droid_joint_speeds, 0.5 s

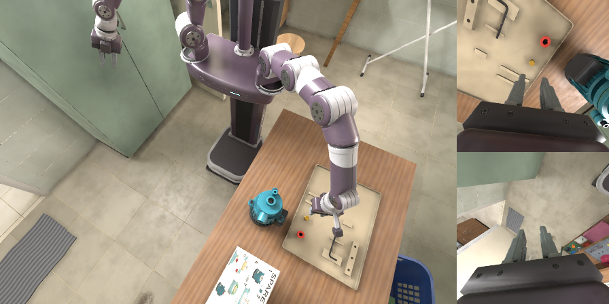R joints 42 -18 37 111 0 25 -79, 326 -429 420, 31 -29 -90, -54 73 -42, 30. L joints 49 66 0 73 0 40 152, 393 574 165, 0 1 -100, 36 -93 0, 32. Torso joints 815. Base. Camera 684 369 1004, -37 -25 -89, -50 87 -3

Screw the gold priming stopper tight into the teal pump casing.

[0.00, 0.00, 0.00, 0.00, 0.00, 0.00, 0.00, 0.68, 0.01, 0.36, 0.04, -0.28, 0.00, -0.11, -0.01, 0.66, 0.000, 0.000, 0.000, 0.000]
